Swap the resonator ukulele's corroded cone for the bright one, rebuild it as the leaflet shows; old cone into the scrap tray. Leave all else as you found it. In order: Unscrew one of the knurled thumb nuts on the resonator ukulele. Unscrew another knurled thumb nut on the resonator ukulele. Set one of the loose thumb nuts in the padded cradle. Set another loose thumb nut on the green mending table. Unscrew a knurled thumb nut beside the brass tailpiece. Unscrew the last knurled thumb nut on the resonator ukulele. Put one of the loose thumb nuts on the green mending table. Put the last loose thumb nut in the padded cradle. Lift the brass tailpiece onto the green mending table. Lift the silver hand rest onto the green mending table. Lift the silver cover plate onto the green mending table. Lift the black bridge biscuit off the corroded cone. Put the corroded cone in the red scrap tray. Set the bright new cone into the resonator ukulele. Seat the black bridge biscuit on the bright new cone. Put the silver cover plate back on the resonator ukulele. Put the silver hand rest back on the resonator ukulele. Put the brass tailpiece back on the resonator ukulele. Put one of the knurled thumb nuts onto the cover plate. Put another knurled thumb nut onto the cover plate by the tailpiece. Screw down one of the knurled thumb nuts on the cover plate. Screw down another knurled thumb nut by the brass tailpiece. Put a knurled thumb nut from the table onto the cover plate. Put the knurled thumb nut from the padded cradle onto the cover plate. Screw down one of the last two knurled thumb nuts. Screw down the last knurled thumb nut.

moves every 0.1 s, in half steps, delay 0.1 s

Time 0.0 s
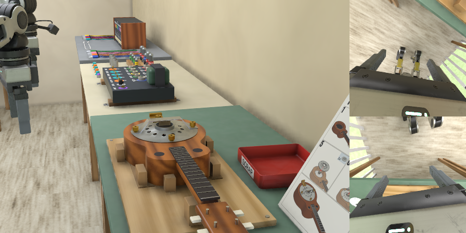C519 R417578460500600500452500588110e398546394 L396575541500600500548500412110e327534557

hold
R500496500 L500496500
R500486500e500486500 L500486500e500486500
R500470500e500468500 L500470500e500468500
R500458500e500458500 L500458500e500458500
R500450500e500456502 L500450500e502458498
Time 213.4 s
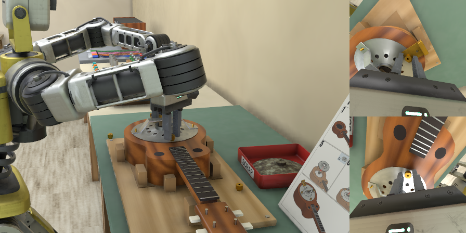C519 R498605510500600500436500423025e502544439 L488604551500600500556500583025e436547602

R500486500 L500486500
R502470498e493482496 L498470502e495478497
R510460492500502500500 L489460506500504500500
R520462480500506500505 L477464514500508500505
R544476462500512500500 L459486520500514500500
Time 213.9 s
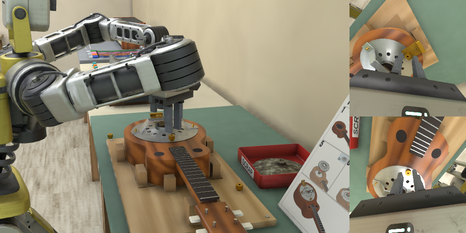C519 R499600510500600500435500424025e501542438 L487599552500600500557500582025e435544602

R568496444500516500500 L444512527500520500500
R578514436500518500500 L432534535500526502500
R576528434498520500500 L425546540502528502500
R574538435498520500500 L422552542502528500500
R574546437500518500500 L422552542500528500500
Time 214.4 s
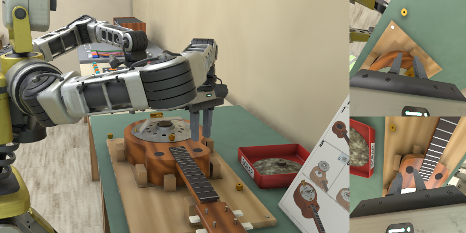C519 R518601493500600500423500436030e497547425 L468605561500600500574500567030e423546615

R573550439500516498500e490518478 L422552542500530502500
R571552441500516498500 L423552540500528502500
R561552449500516498500 L434552532500524500500
R549552459498512500500 L450548525500518500500
R527530479498506500500 L473530513500510502500
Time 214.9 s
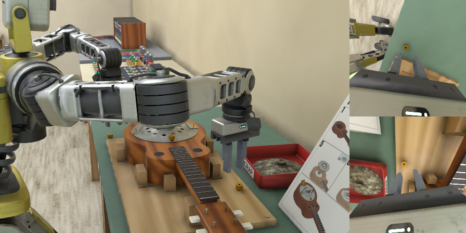C519 R536615477499600500414500449030e494554419 L449619572501600500589499546030e405555627

R507508493
R500500500
hold
hold
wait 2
R502514502 L502514502
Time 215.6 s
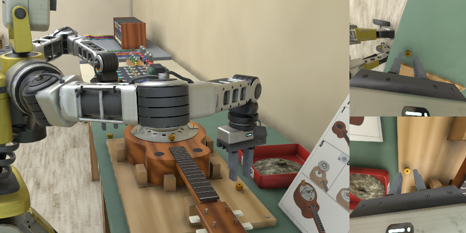C519 R539618476500600500413500450030e495555419 L447621573500600500590500543030e402557628

R501528504 L501528504e500508502
R502530502 L500532502e502508500
R500524500 L500526500
R500514500 L500514500
hold
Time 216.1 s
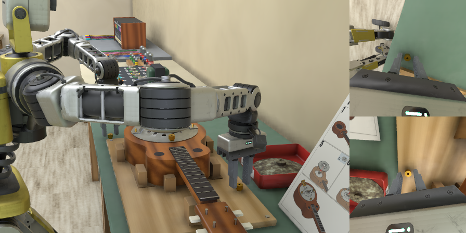C519 R539623476500600500413500450030e495556420 L447627573500600500590500543030e402560628

R500500500
R500500500502500500470 L500500500500500500470
hold
hold
hold
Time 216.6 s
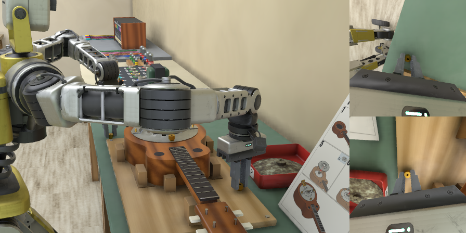C519 R539624476500600500413500450016e495557420 L447628573500600500590500543016e402560628

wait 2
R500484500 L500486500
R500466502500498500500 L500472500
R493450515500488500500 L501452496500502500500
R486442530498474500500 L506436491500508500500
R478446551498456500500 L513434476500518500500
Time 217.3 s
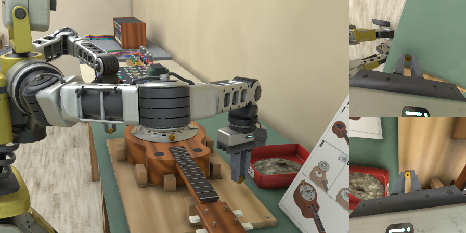C519 R538618478500600501415500447016e495555420 L447622573500600500590500543016e402557628

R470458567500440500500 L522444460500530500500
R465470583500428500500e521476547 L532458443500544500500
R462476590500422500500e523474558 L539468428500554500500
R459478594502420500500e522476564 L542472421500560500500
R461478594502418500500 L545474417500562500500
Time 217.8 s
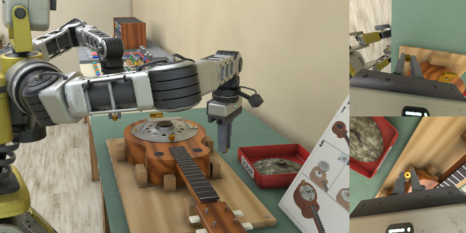C519 R530607497500600499459499409016e500549431 L454608560500600500599500511016e416549621

R461476594500418500500 L545474417498564500500
R459478592500418500500 L545476417498564500500e567488432
R459478592500418500500 L545476417498562500500
R462480590502420500500 L545476419498560498500
R466490577502432500500 L538490434500552498500
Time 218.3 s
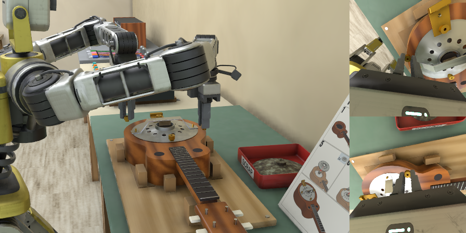C519 R520601520500600500529499404016e505544452 L465601539499600500590501457016e436546602

R474502558500448500500 L528502451500540498500
R487504532500472500500 L514504472498522500500
R496502511
L500500500500500500500
hold
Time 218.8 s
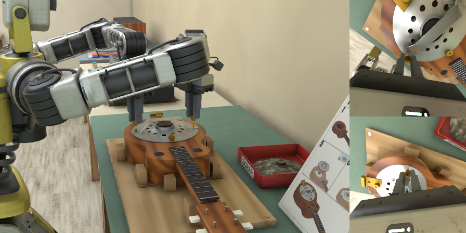C519 R513600536500600500569500428016e505545464 L472600526500600500569500428016e443547592

R502500498500500500500
hold
L500500500
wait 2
R498502500 L500502500
R498506498 L502506502
R500510498 L502510502
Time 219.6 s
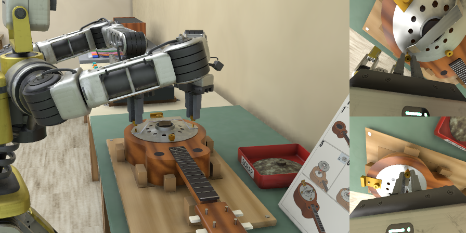C519 R513600536500600500569500428016e505545464 L472600526500600500569500428016e443547592

R500510500 L500510502
R500510500 L500510500
R500510500 L500510500
R500510500 L500510500
R498510500 L500508500
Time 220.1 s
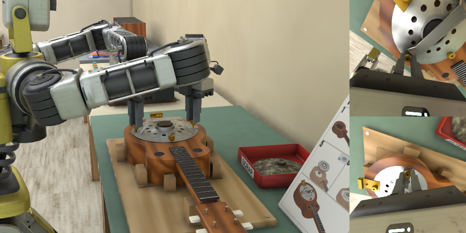C519 R513602536500600500569500428016e506546464 L473602526500600500569500428016e443549592

R500510500 L500506500
L500504500
hold
hold
R500502500500538500500 L500500500500538500500
R500500500500578500500e496484501 L500500500500578500500
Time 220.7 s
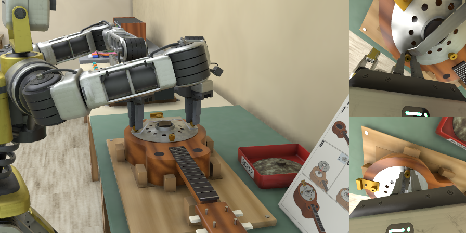C519 R513604536500600500569500428016e506547464 L472604526500600500569500428016e443549592

R500500500500590500500 L500500500500590500500
R500500500500592500500 L500500500500590500500
R500500500500592500500 L500500500500592500500
R500500500500586500500 L500500500500586500500
R500500500500552500500 L500500500500554500500
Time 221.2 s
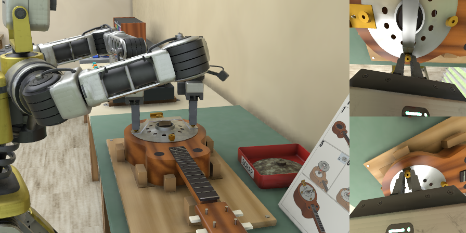C519 R513604536500600500496500400016e505543464 L472604526500600500496500400016e444553592

R502500500500510500510 L500500500500510500510
R502498498500454500507 L498498500500454500507e498488500
R504498501500408500500 L496496499500408500500
R504498503500390500500 L496498497500388500500
R505500503500386500500 L496500497500386500500
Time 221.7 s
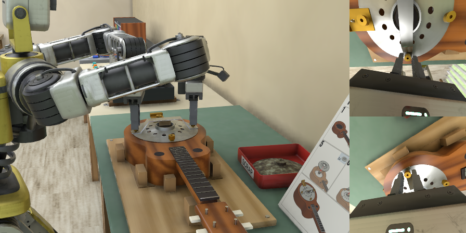C519 R513603536500600500508500400023e505544464 L472603526500600500508500400023e444551592

R503500505500384500500e502508502 L499500496500386500500
R501500506502394500500 L499500494498394500500
R499498506500434500500 L501500496500434500500
R500500502500484500477 L500500500500484500477
R502500498500540500500 L498500502500540500500e500500502
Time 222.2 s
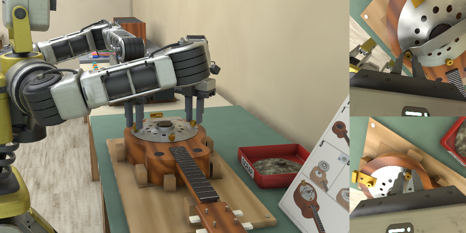C519 R514603537500600500585500447023e506547465 L472603525500600500585500447023e443548591

R503502496500582500500 L498500502500582500500
R503502495500600500500 L497500504500600500500
R503502495500604500500 L497500504498604500500
R501502494500604500500 L499500506500604500500
R501502494500602500500e495484495 L499500506500602500500
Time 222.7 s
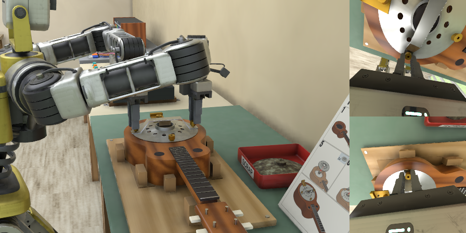C519 R515603536500600500531500405017e506545465 L471603526500600500531500405016e443551592

R499502494500602500500 L501500506500602500500
R499502496500596500500 L501500506500596500500
R498502498500560500500 L501500504500560500500
R500500500500514500510 L500500502500514500510
R502500502500460500506 L498500500502460500507
